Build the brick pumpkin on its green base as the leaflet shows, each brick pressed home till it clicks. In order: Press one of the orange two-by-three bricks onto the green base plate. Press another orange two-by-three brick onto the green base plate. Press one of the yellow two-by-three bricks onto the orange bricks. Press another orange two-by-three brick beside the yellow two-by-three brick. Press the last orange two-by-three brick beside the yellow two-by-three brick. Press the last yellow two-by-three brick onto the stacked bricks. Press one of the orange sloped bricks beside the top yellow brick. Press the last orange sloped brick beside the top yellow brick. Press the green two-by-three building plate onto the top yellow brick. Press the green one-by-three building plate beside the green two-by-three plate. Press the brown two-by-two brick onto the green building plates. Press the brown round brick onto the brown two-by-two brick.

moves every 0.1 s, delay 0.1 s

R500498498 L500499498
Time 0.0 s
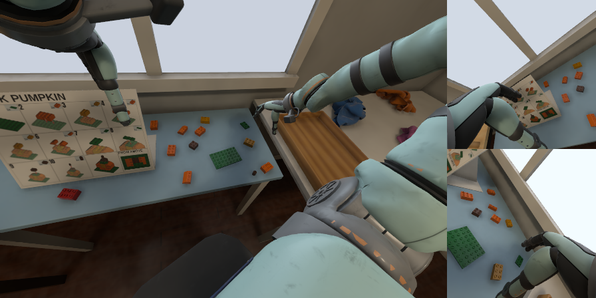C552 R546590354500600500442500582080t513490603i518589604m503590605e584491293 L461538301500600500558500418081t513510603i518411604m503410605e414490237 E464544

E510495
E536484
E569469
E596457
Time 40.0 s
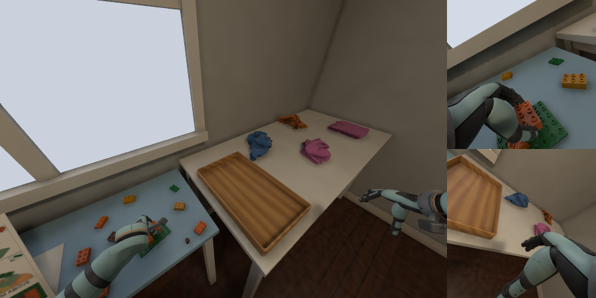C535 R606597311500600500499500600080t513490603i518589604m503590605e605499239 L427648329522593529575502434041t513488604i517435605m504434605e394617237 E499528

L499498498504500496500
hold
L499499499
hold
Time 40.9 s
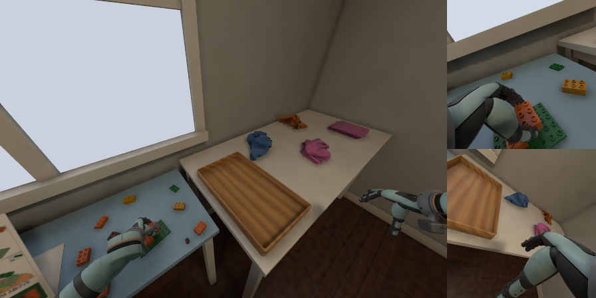C535 R606597311500600500499500600080t513490603i518589604m503590605e605499239 L427650328527590535576502435041t513488604i517435605m504434605e393617234 E499528

L499512498501500500500
L499508498
L499504499
L499502499
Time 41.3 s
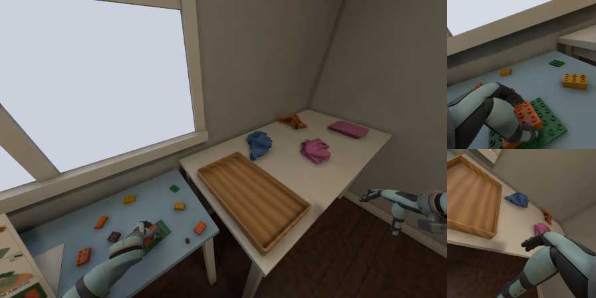C535 R606597311500600500499500600080t513490603i518589604m503590605e605499239 L427654328528589536576503435041t513488604i517435605m504434605e393617233 E499528

L500502499
L500503499
L500503500
L500504500
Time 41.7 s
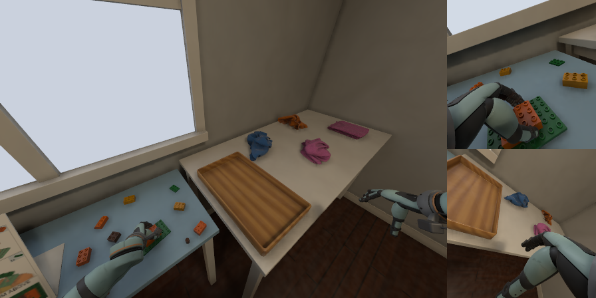C535 R606597311500600500499500600080t513490603i518589604m503590605e605499240 L427655328527589536576503435041t513488604i518435605m504434605e393617233 E499528

L501505500
hold
hold
L500504500
L500503500
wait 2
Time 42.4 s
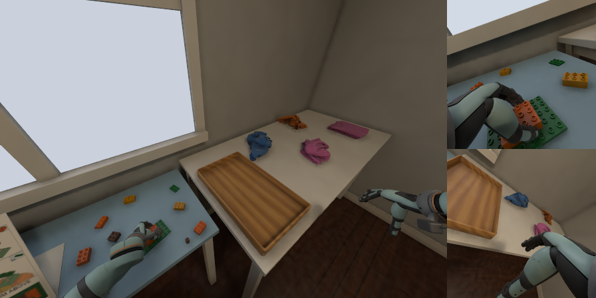C535 R606597311500600500499500600080t513490603i518589604m503590605e605499240 L426655328527589536576503435041t513489604i518435605m504434605e393617233 E499528

L500500500t501483497i500512498m500506499
L500498500t500499500i500501500m500501500e497498502
Lt500501500i500499500m500499500
L500498499t500501500i500498500m500498500
Lt500501500i500498500m500497500
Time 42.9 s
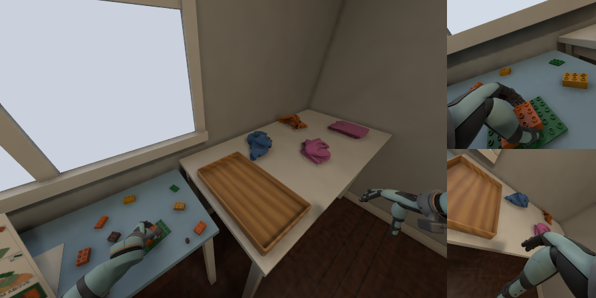C535 R606597311500600500499500600080t513490603i518589604m503590605e605499239 L427654328527589536576503435046t513492604i518433605m504433605e393617233 E499528

L500497499t500502500i500497500m500497500
L500490499t500508500i500492500m500490500
L501483499499500500500t500507500i500492500
L506484497493500505500t500504500i500495500m500495500
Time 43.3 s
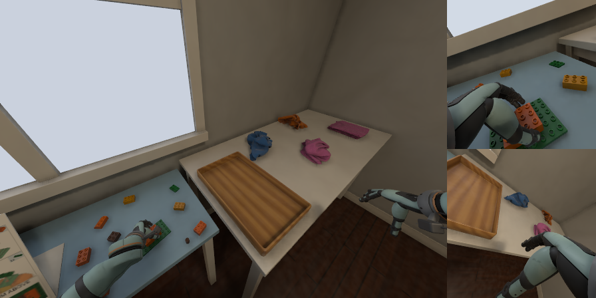C535 R606597311500600500499500600080t513490603i518589604m503590605e605499239 L427651328527589535576502435059t513497604i518426605m504425605e393617234 E499528

L511488494486500511500i500498500
L514494492482500514500t500499500
L515498491481500515500
L513499492483500513500e534512520
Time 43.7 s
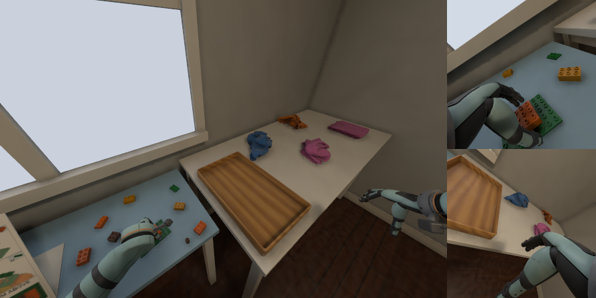C535 R606597311500600500499500600080t513490603i518589604m503590605e605499239 L432648324509599512576501435060t513497604i518424605m504424605e405622242 E499528

L510499494487500510500
L505502497493500506500
L501506499
L499509499
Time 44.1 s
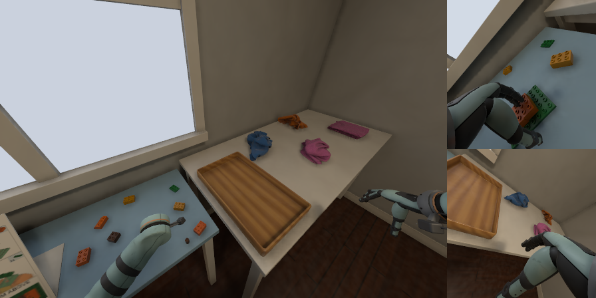C535 R606597311500600500499500600080t513490603i518589604m503590605e605499239 L434650322499600500576501435060t513497604i518424605m504424605e412625246 E499528

L499510499
L499513498
L499513499m499500501
hold
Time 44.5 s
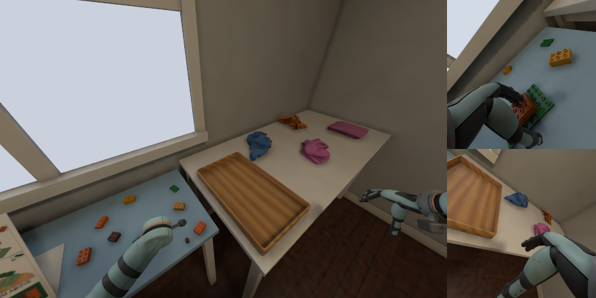C535 R606598312500600500499500600080t513490603i518589604m503590605e605499241 L434652323497600502576504435061t513497604i518424605m504424604e410624247 E499528

Lm500501502
L498504500i500501501
L498497499i500501501e502501501
L499491499e503501502
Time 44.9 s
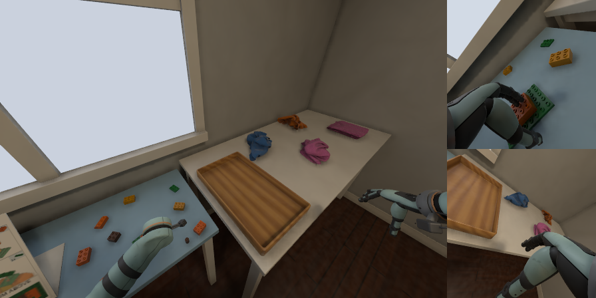C535 R606597311500600500499500600080t513490603i518589604m503590605e605499240 L434651322498600501576502435060t513497604i518424606m504425605e411624246 E499528

L499488499m499500501
L500490498
L500495498m500500499
hold
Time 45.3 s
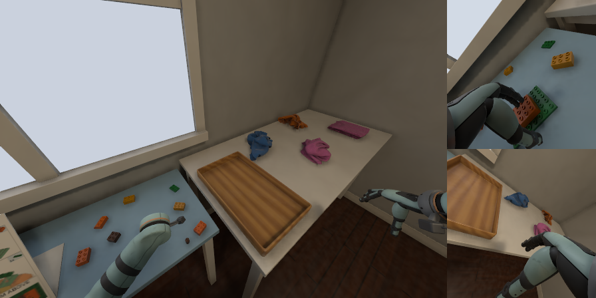C535 R606597311500600500499500600080t513490603i518589604m503590605e605499239 L434647322499600500576501435060t513497604i518425606m503425606e412625247 E499528

hold
hold
hold
L500493502500502500500t500496500i500502499m500504500
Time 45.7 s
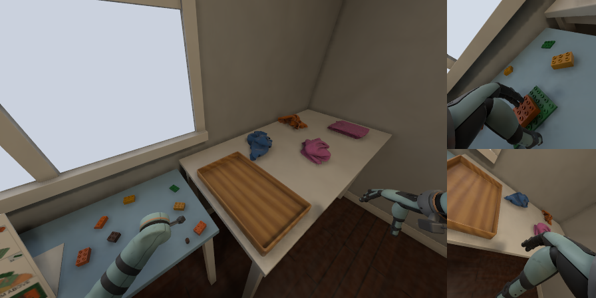C535 R606597311500600500499500600080t513490603i518589604m503590605e605499239 L434647322499600500576500435060t513497604i518425606m503425605e413625246 E499528

L502488507500506500500
L506491520500514499500i500503500m500503500
L510496533500521499500t500492500i500504500m500502500
L510499538500524500500t500499500i500502500m500501500e475473534
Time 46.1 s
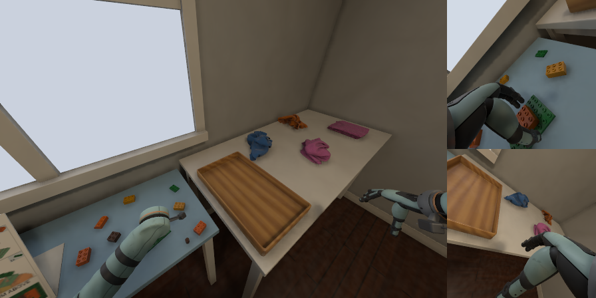C535 R606597311500600500499500600080t513490603i518589604m503590605e605499239 L437645331500600500562500421052t513493604i517428605m503428605e408620255 E499528

L510499539500525499500m500500501e478471533
L511498539500525499500i500499500m500499500e485473531
L511498539501525499500
L510499538501526499500
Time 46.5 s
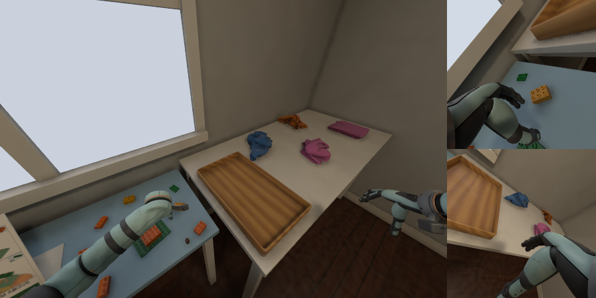C535 R606597311500600500499500600080t513490603i518589604m503590605e605499239 L442645348499600499528499404052t513493604i517429605m503428605e402609268 E499528

L509500535501525499500
L506505523501521498500
L502509510501516499500
L500506503501509499500
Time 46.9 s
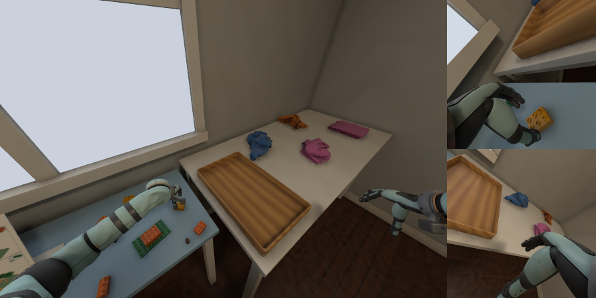C535 R606597311500600500499500600080t513490603i518589604m503590605e605499239 L445647359500600499497499400052t513493604i517429605m503428605e401603275 E499528

hold
hold
hold
L500505498500501500500t500497500i500503500m500503500
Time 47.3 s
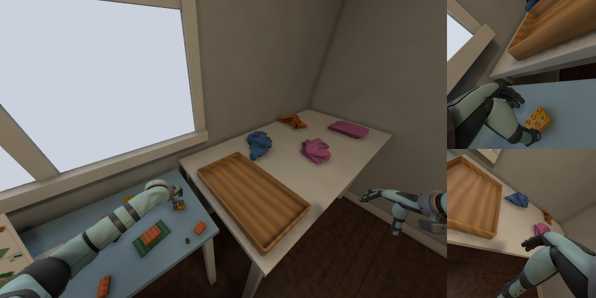C535 R606597311500600500499500600080t513490603i518589604m503590605e605499239 L445648359501600500494500400052t513493604i517429605m503428605e401603275 E499528

L499511497t500494500i500505500m500505500
L499514498500501501500i500505500m500505500
L499514498t500495500i500505500m500505500
L499511498t500496500i500505500m500505500
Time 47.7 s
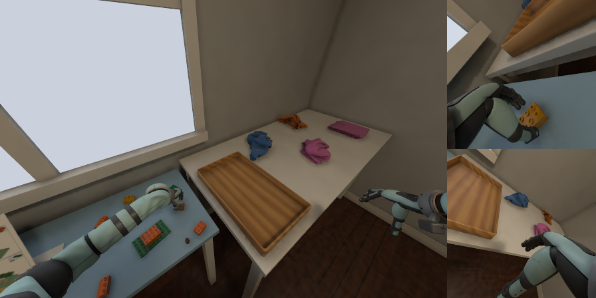C535 R606597311500600500499500600080t513490603i518589604m503590605e605499239 L445654359500600499493499400042t513487604i517434605m504433605e402604274 E499528

L499507499t500496500i500505500m500505500
L500503499t500496500i500505500m500505500
Lt500496500i500505500m500505500
Lt500496500i500505500m500505500
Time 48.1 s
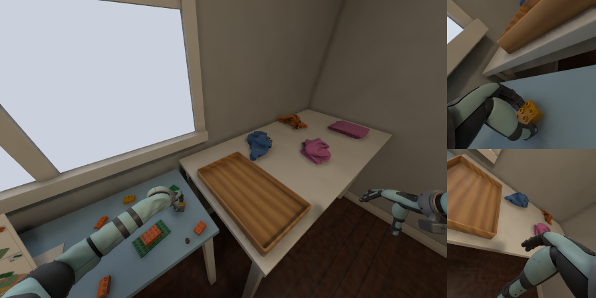C535 R606597311500600500499500600080t513490603i518589604m503590605e605499239 L445657359500600500493500400031t513483604i517440605m504439605e402605274 E499528

Lt500496500i500505500m500505500
L499497499t499500500i500501500m500501500
L499494499t500490498i500506499m500502499
L500486499500502500500t501480495i500511497m500505498
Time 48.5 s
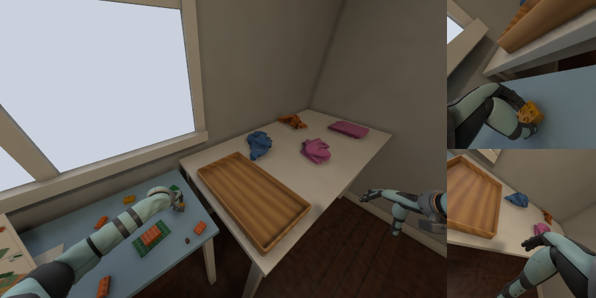C535 R606597311500600500499500600080t513490603i518589604m503590605e605499239 L445656358500600500493500400029t512483605i517442606m504441605e402605274 E499528

L499478497500505500500t503473492i500516495m500508497
L492471488500510500500t503475492
L486468478500515499500t503474492i499518494m500510497
L480477467500517499500
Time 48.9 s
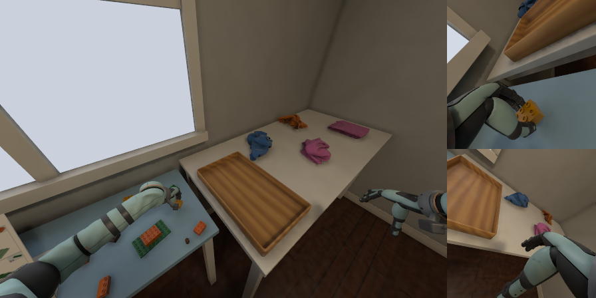C535 R606597311500600500499500600080t513490603i518589604m503590605e605499239 L442645353500600500479500402026t513480604i518442605m503441605e393600271 E499528

L476488460500517500500
L475495458500517500500
L475499458499518500500
L475501459499518500500
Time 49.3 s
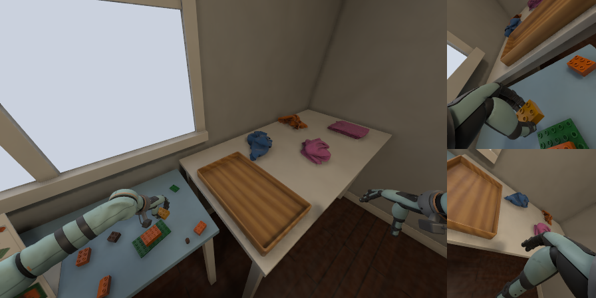C535 R607597311500600500499500600080t513490603i518589604m503590605e606499239 L432642336499600500454500411026t513481605i517442605m503442605e378592257 E499528

L477502461499517499500
L484508473499514499500
L492512487500511500500
L497509496500506500500
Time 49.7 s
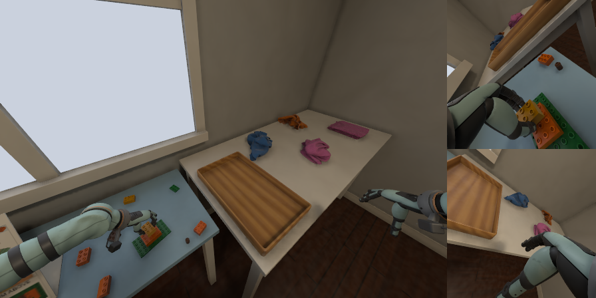C535 R607597311500600500499500600080t513490603i518589604m503590605e606499240 L425646325500600500436500423026t513481605i517442605m503442605e371586248 E499528

hold
L500499499
hold
hold
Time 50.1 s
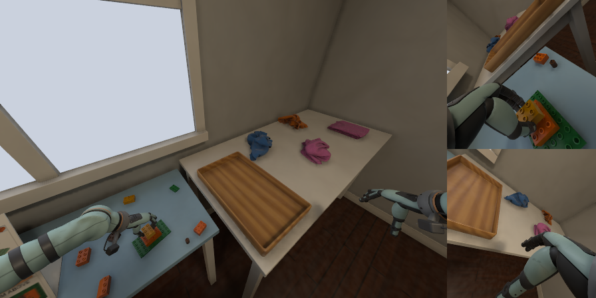C535 R607597311500600500499500600080t513490603i518589604m503590605e605499239 L425647325500600500435500424026t513481605i517442605m503442605e371586248 E499528

hold
L501502500499500500500
L502504500
L501504500499501500500
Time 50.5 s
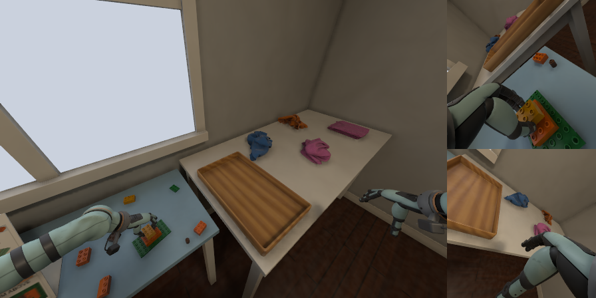C535 R607597311500600500499500600080t513490603i518589604m503590605e606499239 L425648325500600499435499424026t513481605i517442605m503442605e372587248 E499528

L500503499
L500502499
L500503499
L500505499
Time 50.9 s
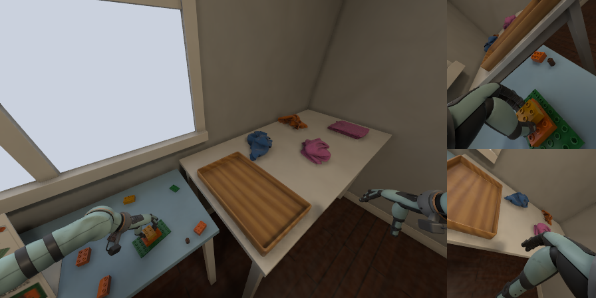C535 R607597311500600500499500600080t513490603i518589604m503590605e606499239 L425650325500600499434499425026t513481605i517443605m503442605e372588249 E499528

L500506499
L500508498
L500510499
hold
